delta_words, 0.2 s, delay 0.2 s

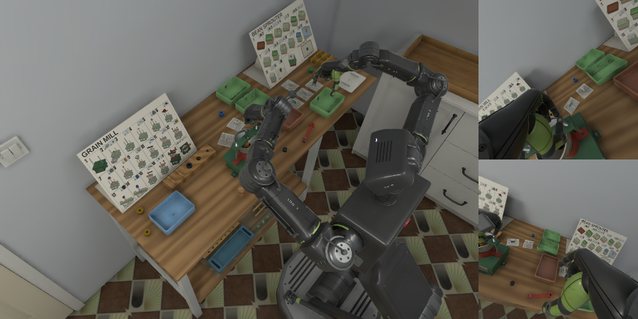R 317 967 1045, -20 97 -17, -62 1 79, 53, tips 15 0 125, 15 92 125, 7 44 74, -10 40 66, -21 39 60. L 52 1076 948, -5 100 4, 74 6 -67, 2, tips 18 -33 106, 18 -58 108, 6 -43 68, -10 -41 61, -22 -41 55. Base. Camera 1287, -1 81 59, 100 1 0

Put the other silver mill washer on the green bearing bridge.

R right 0 open 1t500499500i500500500m500500501r500500500l500500500 L down 5 near 3 close 2t500498499i501504499m500500500r500500500l500500501 B500500500
